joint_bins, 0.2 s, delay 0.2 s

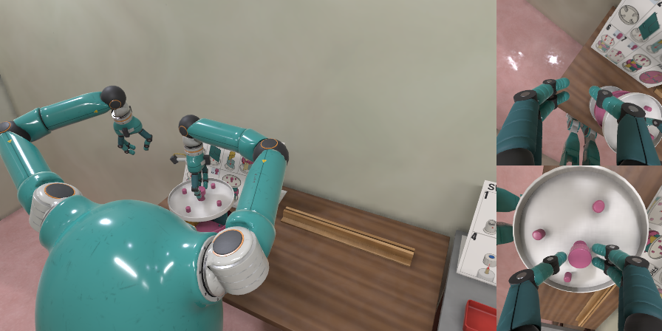R joints 107 19 -77 77 98 -90 62, 435 90 999, -1 -3 -100, 96 29 -1, 37, tips 0 -27 145, 12 26 146, -12 27 146. L joints 83 88 -52 114 -90 90 -16, 464 338 1096, 33 7 -94, 43 -90 9, 29, tips 0 24 146, 12 -22 146, -12 -22 147. Torso joints 478. Base. Camera -431 -471 1753, 77 34 -55, 39 -92 -3

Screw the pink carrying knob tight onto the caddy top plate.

131 151 137 160 126 132 140 120 128 128 128 128 128 128 128 128 128 129 127 128 128 128 129 129 59 128 128 128 128 128 128 128 128 128 128 128 128 128
